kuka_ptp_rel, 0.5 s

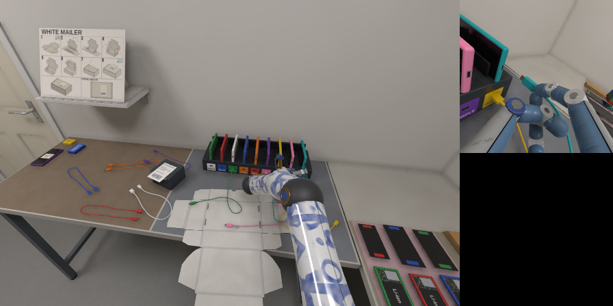R joints -7 66 19 72 70 -88 50, 730 -36 124, 52 -85 -7, -86 -51 -9, 13, tips 0 28 101, 6 3 144, -7 4 144. Torso joints 531. Base. Camera 26 166 721, 79 13 -60, 17 -99 0

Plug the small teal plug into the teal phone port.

PTP_REL {A1 -2.02, A2 6.82, A3 -2.67, A4 -11.29, A5 -2.41, A6 1.01, A7 -6.34}
GRIP(0.0)
